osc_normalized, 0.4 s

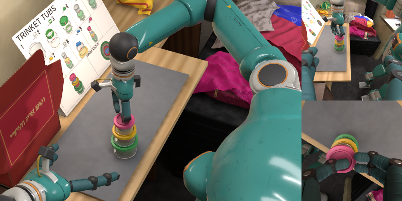R 429 -232 141, 4 2 -100, 55 -84 0, 7, tips 0 -13 129, 12 12 130, -12 12 130. L 394 77 305, -18 -89 -43, -98 16 7, 126, tips 0 75 145, 12 -74 147, -12 -74 147. Base. Camera 80 581 1048, 22 -68 -70, -95 -32 1

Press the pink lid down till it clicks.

[-0.069, 0.093, 0.055, -0.018, 0.053, -0.001, 1.00, 0.000, 0.033, 0.006, 0.000, -0.035, 0.002, 0.000, -0.036, 0.001, 0.000, 0.000, 0.000, 0.000, 0.000, 0.000, -1.00, 0.000, 0.000, 0.000, 0.000, 0.000, 0.000, 0.000, 0.000, 0.000, 0.000, 0.000, 0.000]
